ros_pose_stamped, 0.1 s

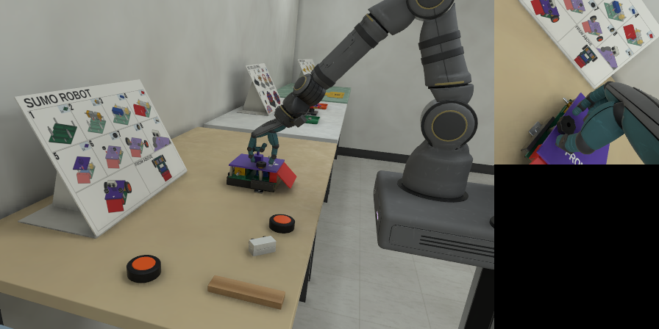R 473 -19 89, -1 0 -100, 100 7 -1, 22, tips 13 15 105, 13 64 106, 5 37 62. Base. Camera 263 868 378, 26 -91 -32, -96 -29 5
pose: {position: {x: 0.4727, y: -0.0191, z: 0.0894}, orientation: {x: -0.682, y: -0.731, z: 0.003, w: 0.002}}
gripper: {position: 0.0224}
thumb: {thumb_x: 0.0130, thumb_y: 0.0151, thumb_z: 0.1047}
index: {index_x: 0.0125, index_y: 0.0637, index_z: 0.1055}
middle: {middle_x: 0.0053, middle_y: 0.0365, middle_z: 0.0622}
base: {forward: 0.0000, left: 0.0000, turn_left: 0.000}

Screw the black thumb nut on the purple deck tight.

pose: {position: {x: 0.4739, y: -0.0190, z: 0.0907}, orientation: {x: -0.612, y: -0.790, z: 0.001, w: 0.001}}
gripper: {position: 0.0227}
thumb: {thumb_x: 0.0127, thumb_y: 0.0148, thumb_z: 0.1047}
index: {index_x: 0.0123, index_y: 0.0637, index_z: 0.1055}
middle: {middle_x: 0.0052, middle_y: 0.0366, middle_z: 0.0618}
base: {forward: 0.0001, left: 0.0002, turn_left: 0.000}
